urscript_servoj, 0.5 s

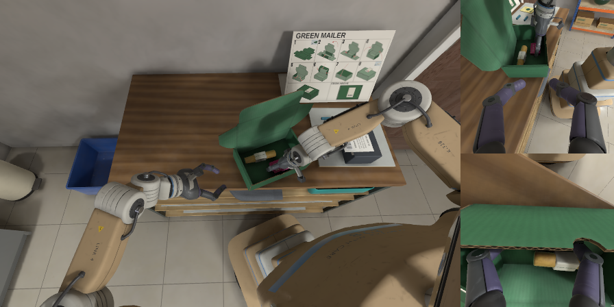R joints 99 0 -121 95 -59 -9 96, 402 -83 20, 23 0 -97, 2 100 0, 85, tips 0 -51 146, 0 50 147. L joints 80 60 -78 103 -54 30 143, 394 187 179, 1 -79 -62, -100 -1 0, 40, tips 0 29 146, 0 -28 147. Torso joints 488. Base. Camera 193 235 810, 39 -17 -91, -39 -92 0
servoj([1.7204, -0.0074, -2.1164, 1.6600, -1.0368, -0.1562, 1.6762]) # right
rq_move(84) # right
set_thumb([0.000, -0.051, 0.146]) # right
set_index([0.000, 0.050, 0.147]) # right
servoj([1.3886, 1.0408, -1.3531, 1.8017, -0.9493, 0.5315, 2.4931]) # left
rq_move(174) # left
set_thumb([0.000, 0.029, 0.146]) # left
set_index([0.000, -0.028, 0.147]) # left
set_torso([0.488])
set_base([0.000, 0.000, 0.0000])

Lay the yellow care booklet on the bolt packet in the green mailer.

servoj([1.8640, 0.0402, -2.0061, 1.7593, -1.1385, -0.0465, 1.7226]) # right
rq_move(85) # right
rq_move(173) # left
set_index([0.000, -0.029, 0.147]) # left
set_base([0.000, 0.000, 0.0001])
